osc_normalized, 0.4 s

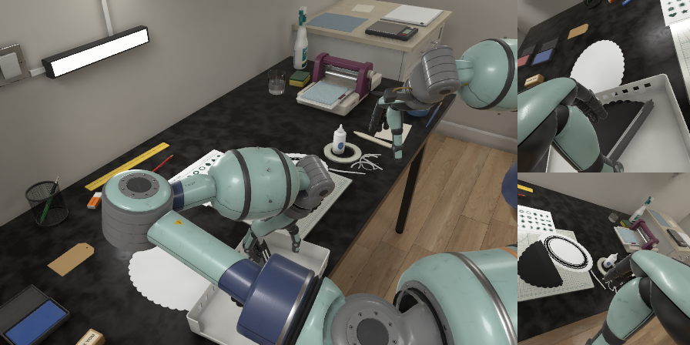R 492 1 301, 0 0 -100, 100 0 0, 96, tips 15 -12 123, 21 106 124, 4 106 125, -13 107 122. L 414 251 109, -2 -19 -98, -28 -94 18, 63, tips 15 -8 124, 21 -85 125, 4 -86 125, -12 -86 122. Camera -210 395 773, 80 -14 -59, -18 -98 -1

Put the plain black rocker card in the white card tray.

[0.000, 0.000, 0.000, 0.000, 0.000, 0.000, -1.00, 0.000, 0.000, 0.000, 0.000, 0.000, 0.000, 0.000, 0.000, 0.000, 0.000, 0.000, 0.000, 0.203, -0.068, 0.097, 0.034, -0.057, -0.444, -0.30, 0.000, 0.000, 0.000, 0.000, 0.000, 0.000, 0.000, 0.000, 0.000, 0.000, 0.000, 0.000]
